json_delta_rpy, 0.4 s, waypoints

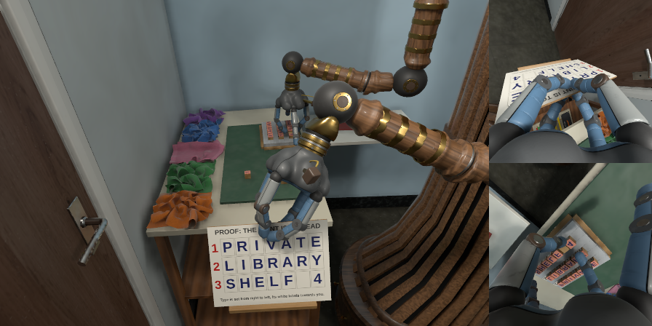R 489 -351 860, 1 0 -100, 100 6 1, 32, tips 0 -24 179, 138 0 165, 0 27 180, -136 0 165. L 588 402 1028, 48 43 -76, 58 49 65, 4, tips 0 12 175, 11 0 175, 0 -12 176, -11 -1 176. Base. Camera 575 835 1484, 9 -83 -55, -100 -6 -8

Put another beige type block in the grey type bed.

{"right": {"position": {"x": 0.7, "y": -60.9, "z": 32.6}, "rotation": {"roll": 0.0, "pitch": 0.1, "yaw": 0.0}, "grip": 0.15, "thumb": {"thumb_x": 0.0, "thumb_y": 0.3, "thumb_z": 0.0}, "index": {"index_x": 6.8, "index_y": 0.0, "index_z": -6.0}, "middle": {"middle_x": 0.0, "middle_y": -2.9, "middle_z": -0.6}, "ring": {"ring_x": -8.3, "ring_y": 0.0, "ring_z": -6.2}}, "left": {"position": {"x": -0.3, "y": 0.6, "z": 0.4}, "rotation": {"roll": -0.6, "pitch": 0.1, "yaw": 0.0}, "grip": 0.00, "thumb": {"thumb_x": -5.0, "thumb_y": -21.9, "thumb_z": -14.9}, "index": {"index_x": -34.1, "index_y": -18.2, "index_z": -30.0}, "middle": {"middle_x": 17.0, "middle_y": 38.0, "middle_z": -34.0}, "ring": {"ring_x": 33.0, "ring_y": 16.0, "ring_z": -28.0}}, "base": {"forward": -0.2, "left": 0.6, "turn_left": 0.0}}
